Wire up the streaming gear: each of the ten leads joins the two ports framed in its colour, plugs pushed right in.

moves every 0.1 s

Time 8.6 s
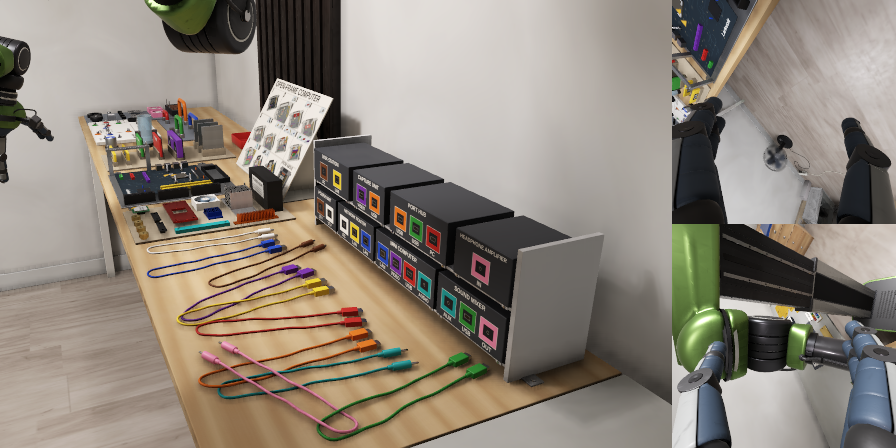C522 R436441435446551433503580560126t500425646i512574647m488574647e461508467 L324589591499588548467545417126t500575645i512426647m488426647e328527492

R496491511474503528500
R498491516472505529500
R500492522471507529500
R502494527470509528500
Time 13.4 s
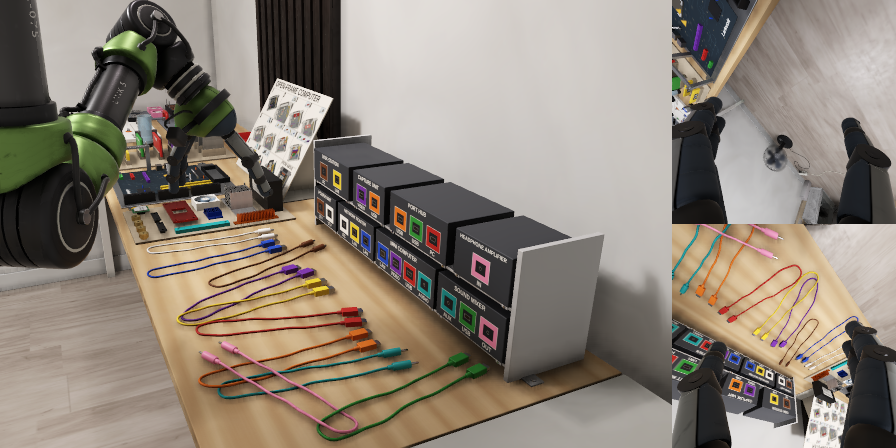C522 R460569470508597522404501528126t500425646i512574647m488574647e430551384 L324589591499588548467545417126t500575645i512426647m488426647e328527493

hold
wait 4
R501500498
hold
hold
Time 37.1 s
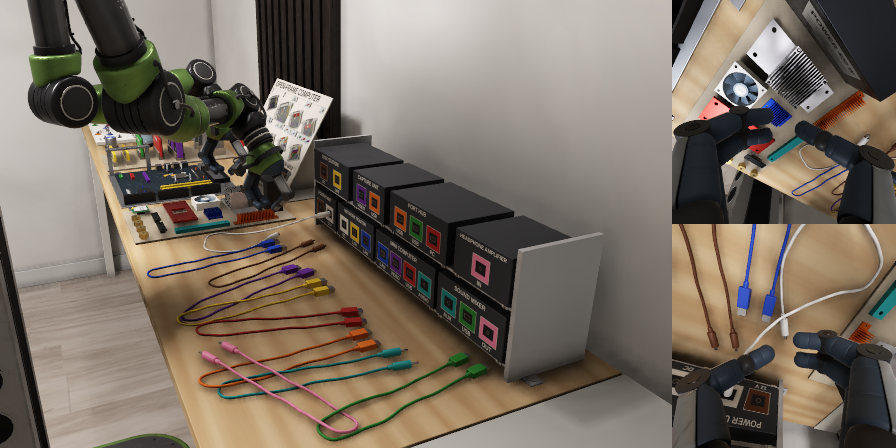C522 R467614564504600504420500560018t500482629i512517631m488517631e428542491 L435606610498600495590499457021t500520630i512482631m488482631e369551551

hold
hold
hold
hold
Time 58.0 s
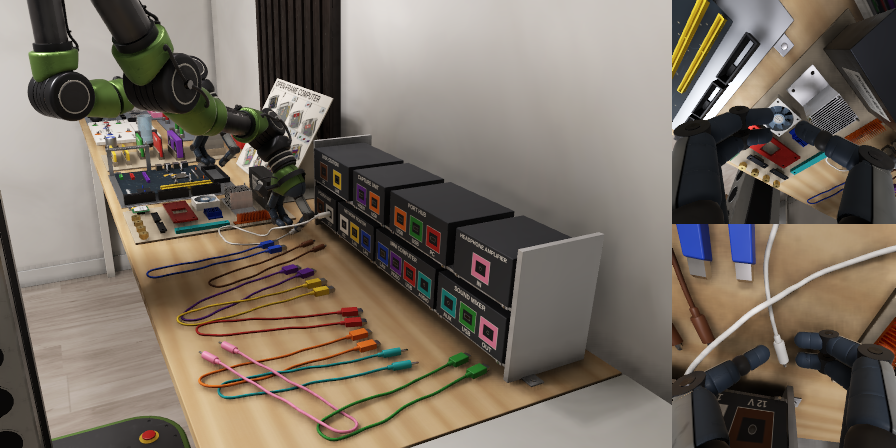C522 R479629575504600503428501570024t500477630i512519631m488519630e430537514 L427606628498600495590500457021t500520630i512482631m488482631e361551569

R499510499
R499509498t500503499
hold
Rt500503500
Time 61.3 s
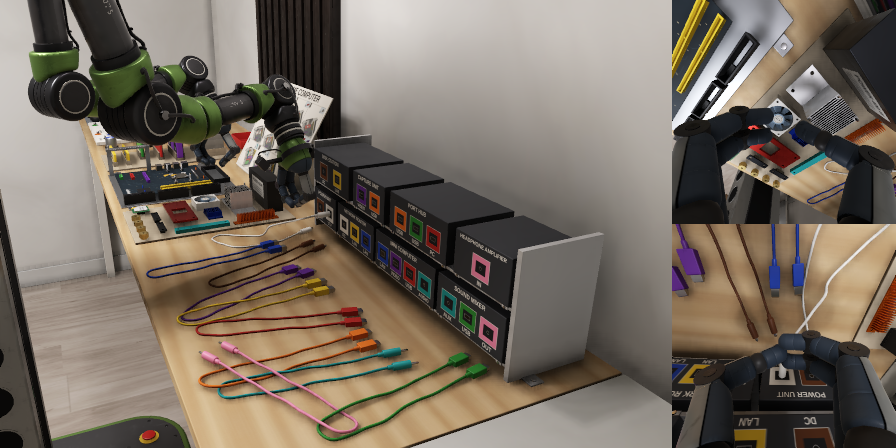C522 R483609558503600508441495581000t500495628i512503630m488503630e424546495 L427606628498600495590500457021t500520630i512482631m488482631e361551569

R498498501t500507495i500494496m500494496 L500498497
R496493509500502499500t500499499i500502499m500502499 L502493493
R493488519501505498500t500488502i500513501m500513501 L505487487
R490482530501509497500t500482503i500518502m500518502 L507480482
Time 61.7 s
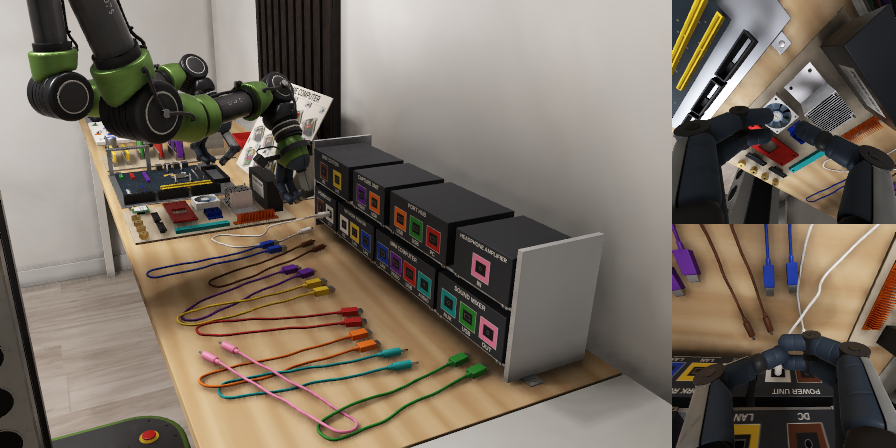C522 R482608559504600508442495581000t500495627i512503629m488504629e425546497 L427605627498600495590500457021t500520630i512482631m488482631e360551568

R488479535501511497500 L509477479
R488480533501510497500t500491501 L508479480
R490484526501507498500i500504500m500504500 L506484484
R494491514 L503490490
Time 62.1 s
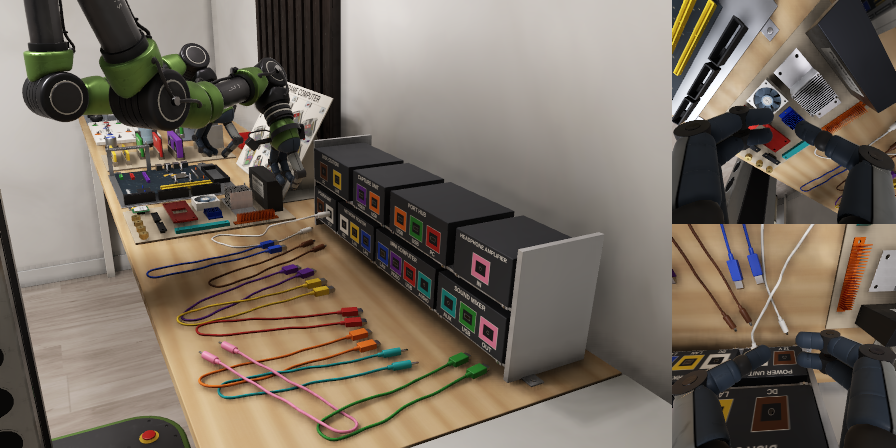C522 R479602571509599509452496588024t500479630i512520631m488520631e426542505 L430598621498600495590500457021t500520630i512482631m488482631e358551566

R497495506
hold
L500499498
hold
hold
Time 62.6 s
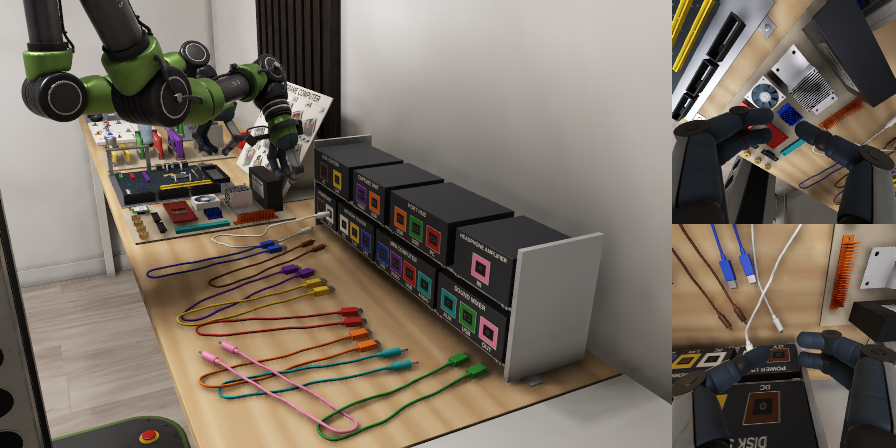C522 R478600574509599509453496588026t500478630i512521631m488521631e426542507 L431596619498600495590500457021t500520630i512482631m488482631e358551566

R499503499e501503501 L500503499e500503500
R499510498e501510501 L500510499e500511501
R500519498e501518501 L499519499e500519500
R500524499e501524501 L499524499e500524500
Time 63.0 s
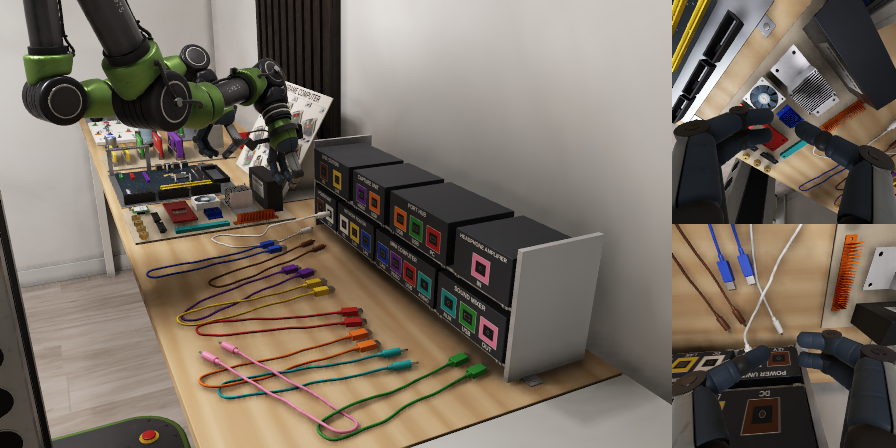C522 R478603573509599509453496588026t500478630i512521631m488521631e426545507 L431600619498600495590500457021t500520630i512482631m488482631e358554566

R500524499e501525501 L499523499e500526500
R500517499e500520501 L500517499e501520501
R499509499
hold
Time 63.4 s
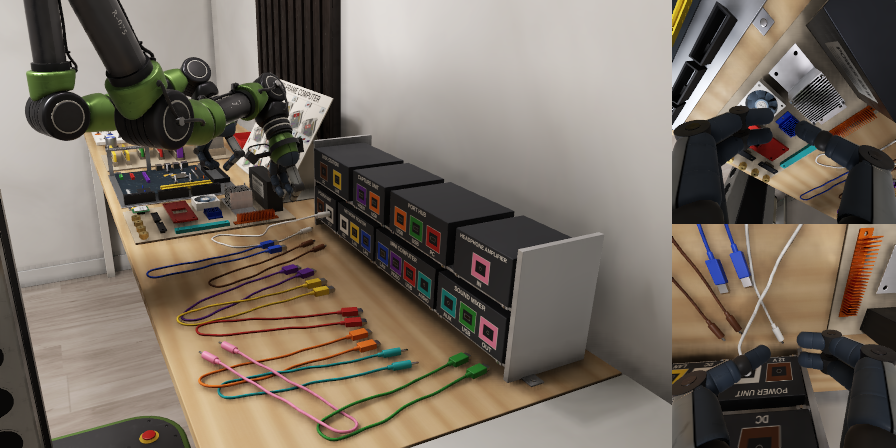C522 R478610574509599509453496588026t500478630i512521631m488521631e426552506 L431606619498600495590500457021t500520630i512482631m488482631e358561566

L499500499
hold
hold
R500499499
R500499499
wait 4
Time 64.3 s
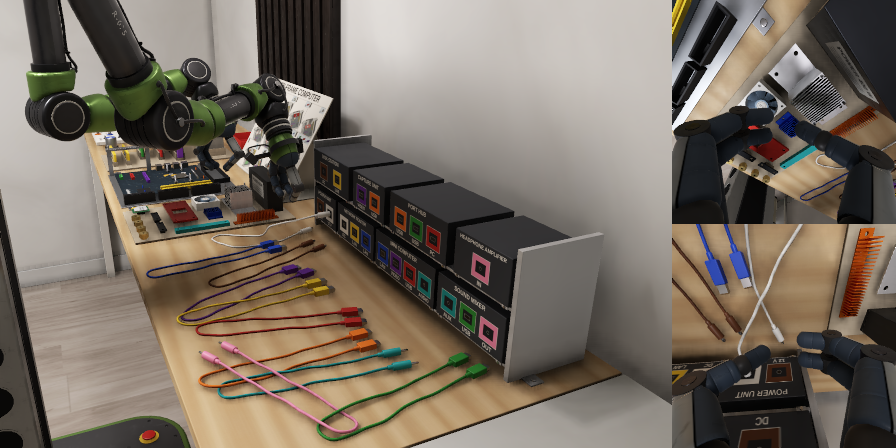C522 R478610574509599509453496588026t500478630i512521631m488521631e426552506 L431607619498600495590500457021t500520630i512482631m488482631e358561566

R504503499500501500500t500498500i500502500m500501500
R509507500499502500500m500502500
R516514500499504500500t500498500i500502500m500502500
R520519501498505500500
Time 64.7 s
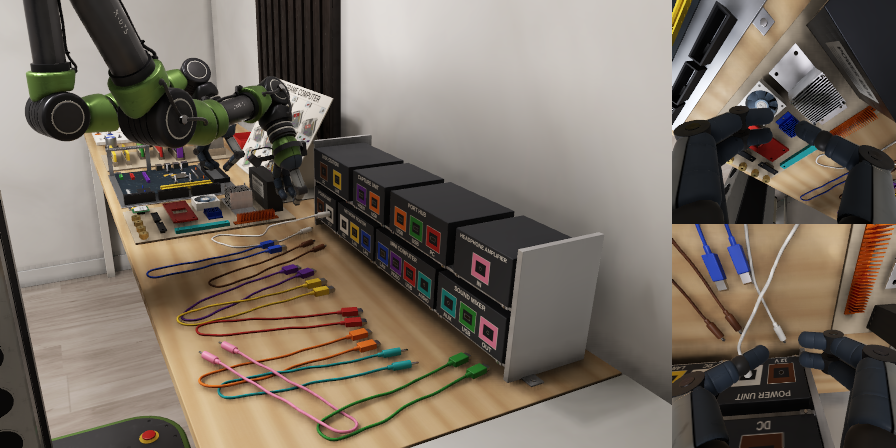C522 R480612574509599508455497589029t500476630i512522631m488522631e428551508 L431607619498600495590500457021t500520630i512482631m488482631e358561566

R517527500498506500500
R512531500498506499500
R506533499498505499500
R502532499499504499500
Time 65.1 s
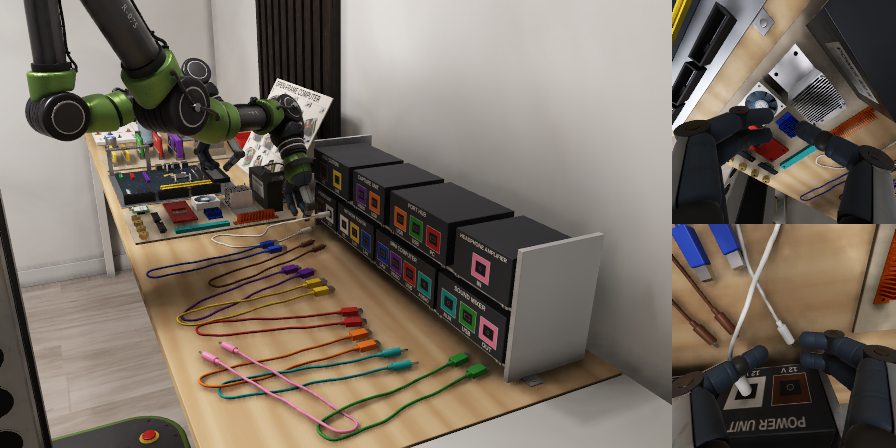C522 R486623574510599504462500592030t500476630i512523631m488523631e433546514 L431607619498600495590500457021t500520630i512482631m488482631e358561566

R500527499
R499524499500501500500
R499520498
R499516498
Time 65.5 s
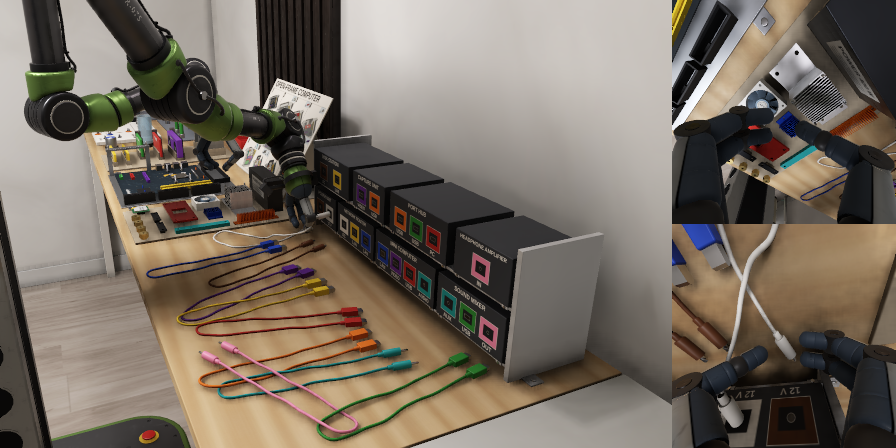C522 R486630575511599502464502593031t500475629i512523631m488523631e435542519 L430606619498600495590500457021t500520630i512482631m488482631e358561566

hold
Rt500500501
hold
Ri500501501
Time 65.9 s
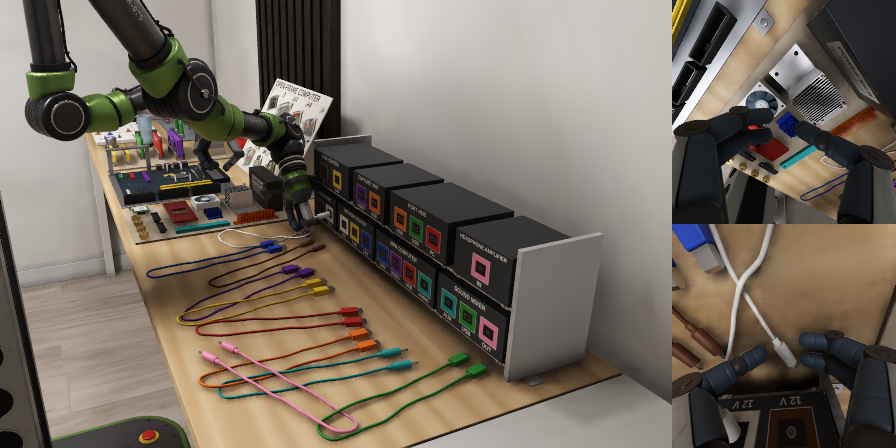C522 R486632574511599502464502593030t500475629i512522630m488523631e435542520 L431607619498600495590500457021t500520630i512482631m488482631e358561566

hold
Rt500500501i500502501
Rt500504501i500496501m500495500
R500502498
R500501498t500504501m500495500
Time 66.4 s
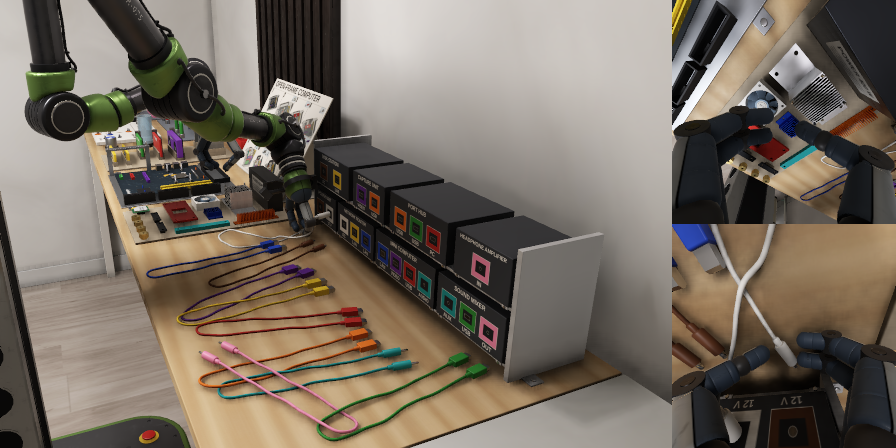C522 R486631574511599503464502593024t500478629i512520630m488519631e435542519 L431607619498600495590500457021t500520630i512482631m488482631e358561566

Rt500505501i500496501m500495500
Rt500505500i500495500m500495500
R500501499t500505500i500495500m500495500
Rt500505500i500495500m500495500
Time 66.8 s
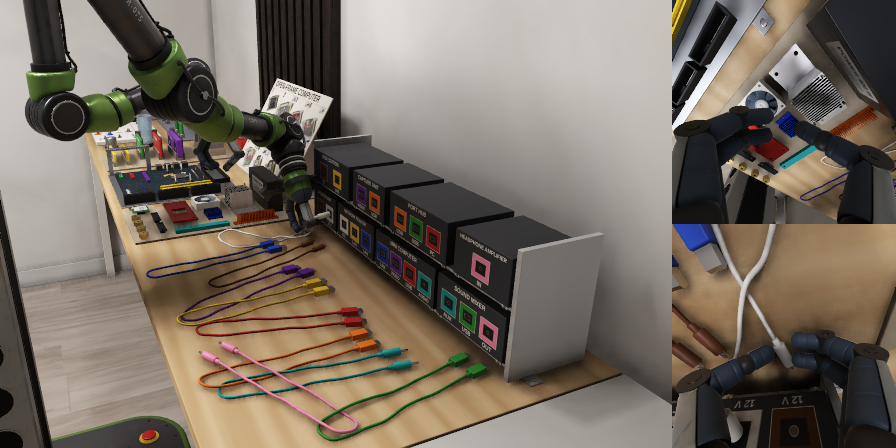C522 R486631574511599503464501593015t500483629i512515631m488514631e435543519 L431607619498600495590500457021t500520630i512482631m488482631e358561566

R500500499t500505500i500495500m500495500
Rt500503500i500495500m500498500
R499501499t500499500i500495500m500501500
Ri500495500
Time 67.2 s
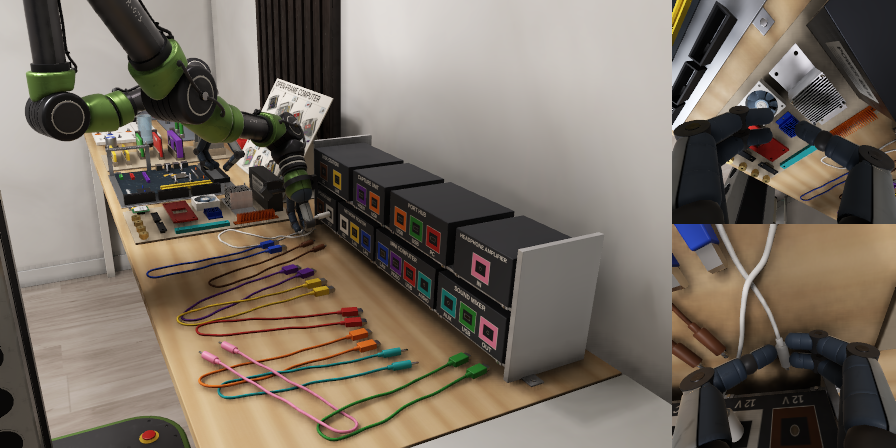C522 R486631574511599503464501593009t500485630i512510631m488512631e435543519 L431607619498600495590500457021t500520630i512482631m488482631e358561566

Ri500495500
Ri500495500
R500500499i500495500
Ri500497500
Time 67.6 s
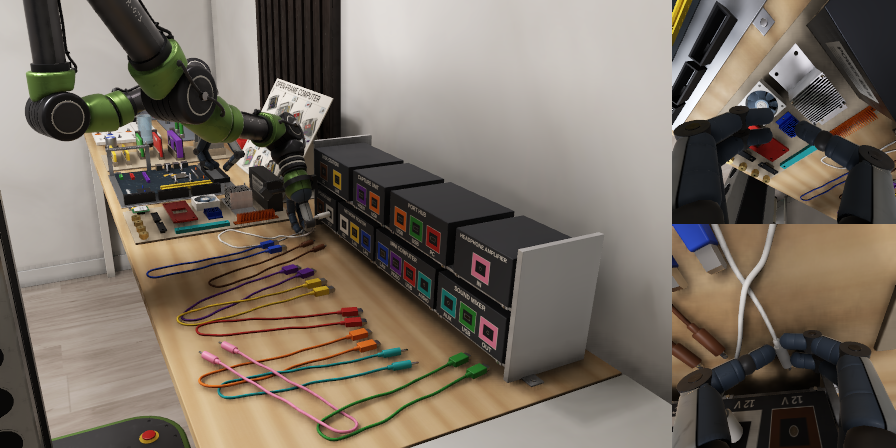C522 R486631574511599503464501593009t500483629i512504631m488513631e435543519 L431607619498600495590500457021t500520630i512482631m488482631e358561566

Rt500505498i500497498m500496498
Rt500510495i500495496m500492496
R500501499t500513492i500492494m500490495
hold
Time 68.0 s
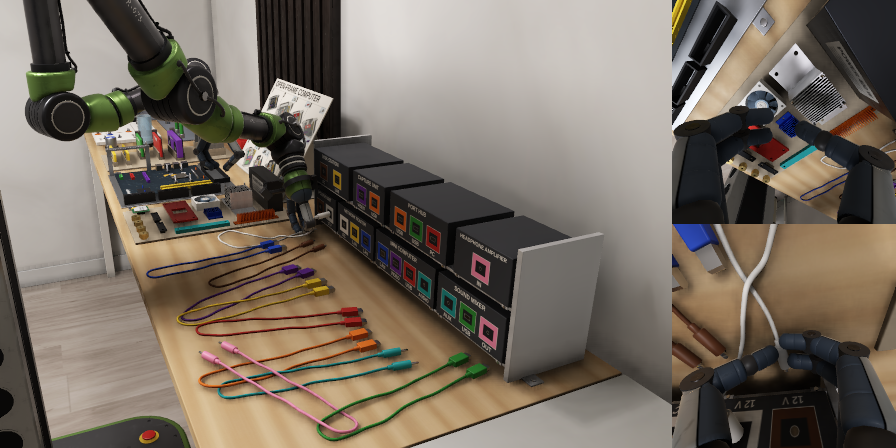C522 R486631574511599503464501593003t500487627i512504631m488510630e435543519 L431607619498600495590500457021t500520630i512482631m488482631e358561566

Rt500510495m500492496
Rt500506498i500493496m500494497
hold
Rt500505499i500494496m500495497
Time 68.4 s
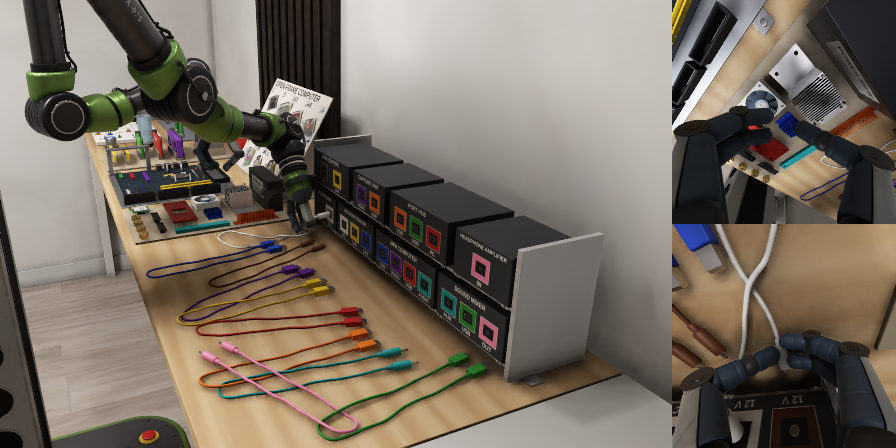C522 R486631574511599503464501593002t500488626i512504631m488510630e435543518 L431607619498600495590500457021t500520630i512482631m488482631e358561566

Rt500502500i500496497m500497498
R500500499t500500501i500498498m500499499
R499494499
R498487498
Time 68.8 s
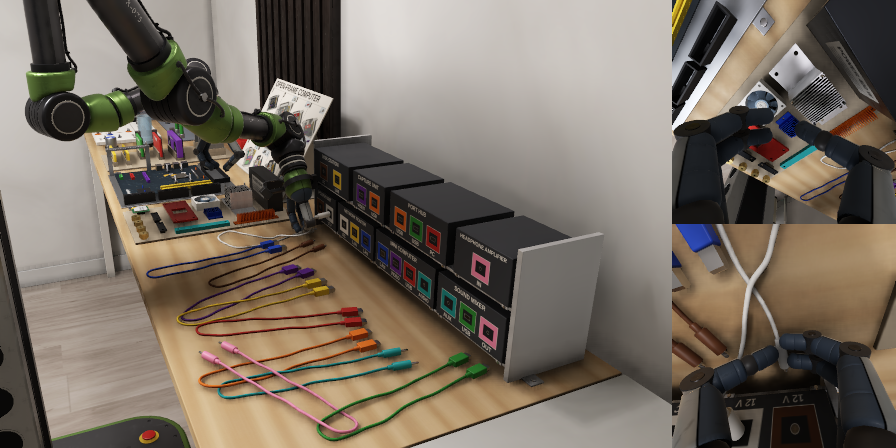C522 R486631574511599503464501593004t500486627i512504630m488510630e435543518 L431607619498600495590500457021t500520630i512482631m488482631e358561566

R497474495t500502500i500497499
R495462491501499501500m500498499
R492451486503498501500t500503499i500496498
R490444481506497500500t500504499m500497499
